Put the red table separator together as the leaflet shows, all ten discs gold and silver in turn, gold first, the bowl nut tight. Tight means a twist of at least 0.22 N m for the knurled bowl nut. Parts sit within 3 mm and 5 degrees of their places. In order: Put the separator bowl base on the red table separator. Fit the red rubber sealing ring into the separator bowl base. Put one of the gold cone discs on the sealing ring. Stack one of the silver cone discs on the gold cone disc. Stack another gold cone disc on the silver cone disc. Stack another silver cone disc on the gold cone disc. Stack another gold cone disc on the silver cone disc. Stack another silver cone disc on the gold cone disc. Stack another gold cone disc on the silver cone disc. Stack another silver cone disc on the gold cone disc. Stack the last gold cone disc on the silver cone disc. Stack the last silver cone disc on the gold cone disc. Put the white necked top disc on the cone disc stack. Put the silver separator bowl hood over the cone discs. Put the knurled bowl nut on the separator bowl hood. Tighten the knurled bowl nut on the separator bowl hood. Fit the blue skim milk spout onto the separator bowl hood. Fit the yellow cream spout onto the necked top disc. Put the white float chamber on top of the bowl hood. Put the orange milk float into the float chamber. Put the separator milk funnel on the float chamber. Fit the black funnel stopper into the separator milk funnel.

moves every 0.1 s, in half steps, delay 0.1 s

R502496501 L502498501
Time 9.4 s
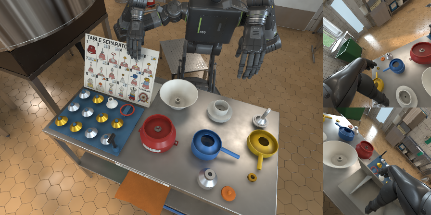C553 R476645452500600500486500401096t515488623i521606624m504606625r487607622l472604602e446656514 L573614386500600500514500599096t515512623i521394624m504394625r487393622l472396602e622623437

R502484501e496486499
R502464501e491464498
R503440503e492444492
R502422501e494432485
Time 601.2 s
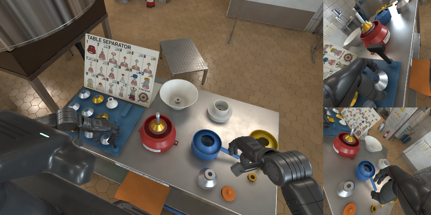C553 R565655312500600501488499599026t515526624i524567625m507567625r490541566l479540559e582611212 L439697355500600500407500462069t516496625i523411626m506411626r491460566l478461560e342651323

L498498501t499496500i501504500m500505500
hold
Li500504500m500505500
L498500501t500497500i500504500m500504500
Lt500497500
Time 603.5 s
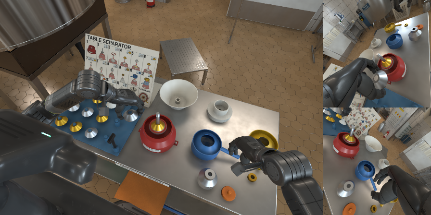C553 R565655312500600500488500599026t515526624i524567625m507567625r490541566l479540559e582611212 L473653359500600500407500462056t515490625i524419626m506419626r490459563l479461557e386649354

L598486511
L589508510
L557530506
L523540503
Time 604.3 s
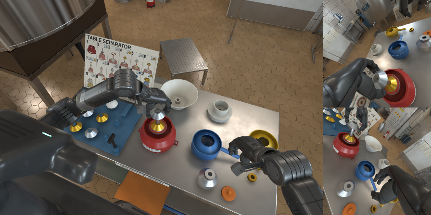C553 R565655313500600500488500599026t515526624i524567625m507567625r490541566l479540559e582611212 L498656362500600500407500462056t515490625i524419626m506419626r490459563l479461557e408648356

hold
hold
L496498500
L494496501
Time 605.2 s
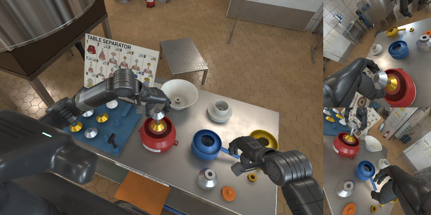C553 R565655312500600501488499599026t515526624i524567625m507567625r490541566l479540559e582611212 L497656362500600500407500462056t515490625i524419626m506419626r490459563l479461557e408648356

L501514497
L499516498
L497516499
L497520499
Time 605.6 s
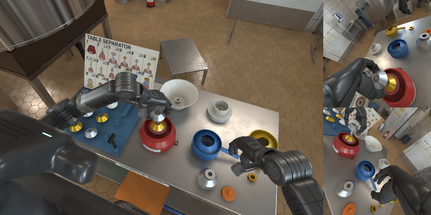C553 R565655312500600501488499599026t515526624i524567625m507567625r490541566l479540559e582611212 L498659361499600500408499462056t515490625i524419626m506419626r490459563l479461557e408649356

L497530499
L497542499
L496554502
L498556501
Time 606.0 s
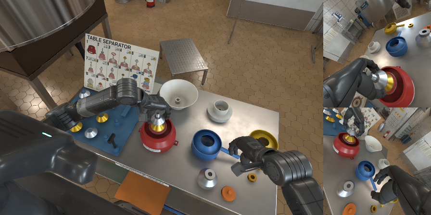C553 R565655312500600501488499599026t515526624i524567625m507567625r490541566l479540559e582611212 L498667361499600500407499462056t515490625i524419626m506419626r490459563l479461557e406652354

L497546499
L497528499
L498514501502500499500
L497504499
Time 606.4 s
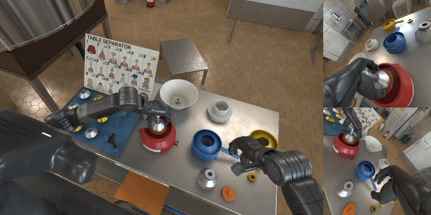C553 R565655312500600501488499599026t515526624i524567625m507567625r490541566l479540559e582611212 L498675361499600500407500462056t515490625i524419626m506419626r490459563l479461557e403657351

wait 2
Lt500498500
Lt500499500i500501500m500501500
Lt500501500i500499500m500499500
Lt500501500i500498500m500498500
Lt500502500i500497500m500497500
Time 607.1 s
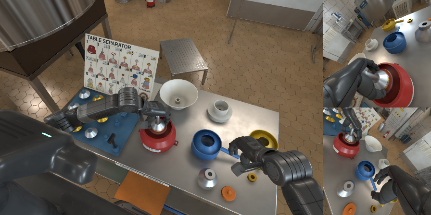C553 R565655312500600501488499599026t515526624i524567625m507567625r490541566l479540559e582611212 L498676361500600501407500462057t515491625i524418626m506419626r490459563l479461557e403657351

Lt500503500i500497500m500497500
Lt500505500i500494500m500492500r500500501
Lt500503500m500491500r500500502l500500502
Lm500491500
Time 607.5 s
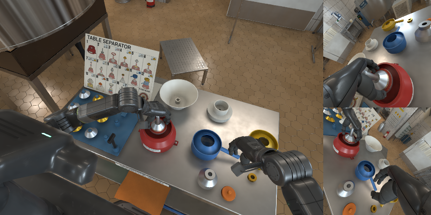C553 R565655312500600501488499599026t515526624i524567625m507567625r490541566l479540559e582611212 L498676361499600501407500462064t515494625i524414626m506416625r490459563l479461557e403657351

Lm500497500r500500502
L498494501m500501500l501500501
L498474501r500501501
L498450501m500502500
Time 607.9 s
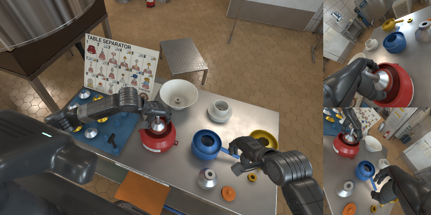C553 R565655312500600501488499599026t515526624i524567625m507567625r490541566l479540559e582611212 L498675361499600501407500462070t514495625i524411626m506410625r490459565l479461559e403657351

L497430499
L497414499
L494408501
L483408505
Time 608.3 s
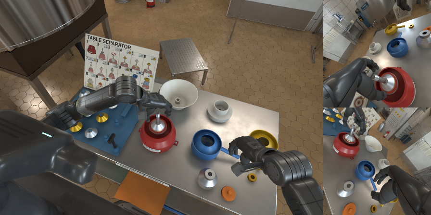C553 R565655312500600501488499599026t515526624i524567625m507567625r490541566l479540559e582611212 L498660361499600501407500462069t514495625i524411626m506411625r490460566l479461559e406651355

L450436515
L418470526
L403508533
L407536531
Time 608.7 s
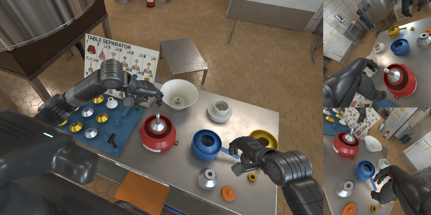C553 R565655312500600501488499599026t515526624i524567625m507567625r490541566l479540559e582611212 L486649366500600501408500462069t515495625i524411626m506411625r490460566l479461559e401645358

L411554531
L413556530
L412556529498502501500
L410556529
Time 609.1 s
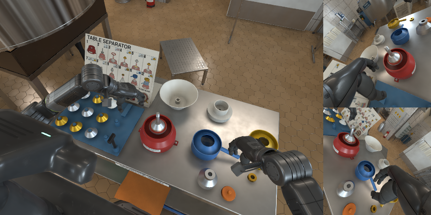C553 R565655312500600501488499599026t515526624i524567625m507567625r490541566l479540559e582611212 L467660372499600501407500462069t515495625i524411626m506411625r490460566l479461559e381650352

L411558531
L413558530
L413558530
L413556530
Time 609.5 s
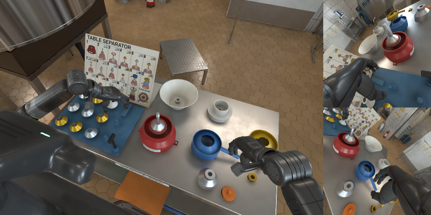C553 R565655312500600501488499599026t515526624i524567625m507567625r490541566l479540559e582611212 L449673379499600500407500463069t515495625i524411626m506411625r490460566l479461559e362651343

L415556530
L420552527
L435540521
L458526514
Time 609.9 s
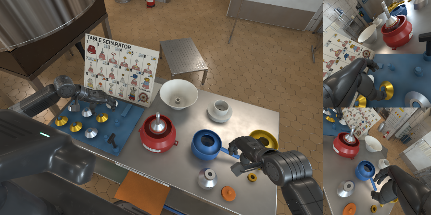C553 R565655312500600501488499599026t515526624i524567625m507567625r490541566l479540559e582611212 L431684385499600500407499463069t514495625i524411626m506411625r490460566l479461559e348648333

L480512509
hold
L500500500500500500500
hold
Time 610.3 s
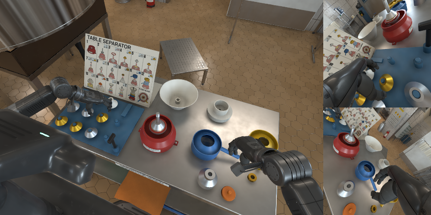C553 R565655312500600501488499599026t515526624i524567625m507567625r490541566l479540559e582611212 L428687386499600500407500463069t515495625i524411626m506411625r490460566l479461559e345646331

L499502498
L499512498
L499524498
L499534498
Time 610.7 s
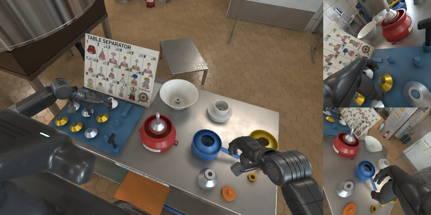C553 R565655312500600501488499599026t515526624i524567625m507567625r490541566l479540559e582611212 L427689386499600500407500463069t515495625i524411626m506411625r490460566l479461559e345647330

L500536500499500498500
L499534498
L499526498
L499514498
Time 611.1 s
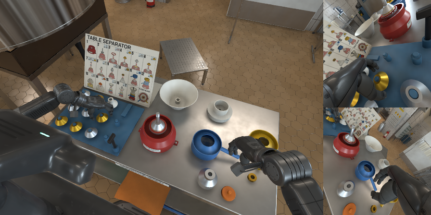C553 R565655312500600501488499599026t515526624i524567625m507567625r490541566l479540559e582611212 L427696386500600500407500463069t515495625i524411626m506411625r490460566l479461559e345649329

L500504500
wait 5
L503498501
hold
hold
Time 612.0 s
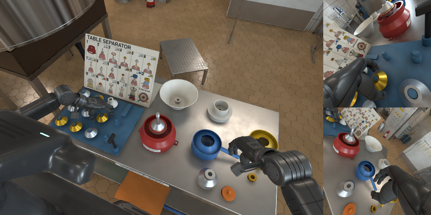C553 R565655312500600501488499599026t515526624i524567625m507567625r490541566l479540559e582611212 L428697386500600500407500463069t515495625i524411626m506411625r490460566l479461559e346650329

hold
L498500501
L496500502
L496500502
hold
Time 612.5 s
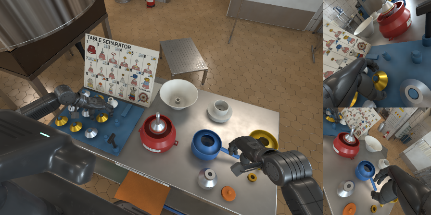C553 R565655312500600501488499599026t515526624i524567625m507567625r490541566l479540559e582611212 L427697386500600500407500463069t515495625i524411626m506411625r490460566l479461559e346650329

hold
Lt500499500i500501500m500503500
Lt500497500i500503500m500505500
Lm500505500
Lt500497500i500504500m500505500
Lt500497500i500504500
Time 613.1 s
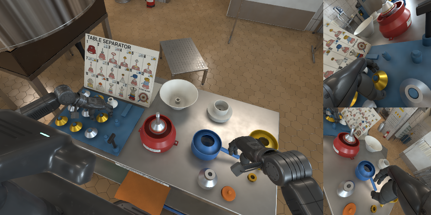C553 R565655312500600501488499599026t515526624i524567625m507567625r490541566l479540559e582611212 L427697386500600500407500463065t515494625i524413626m506415625r490460566l479461559e346650329

Lt500497500i500504500
Lt500497500
Lt500501500i499500500
Lt500498500i500501500m500502500r500500499l500500499
Lr500499498
Ll500500498
Lm500502500r500499498
hold
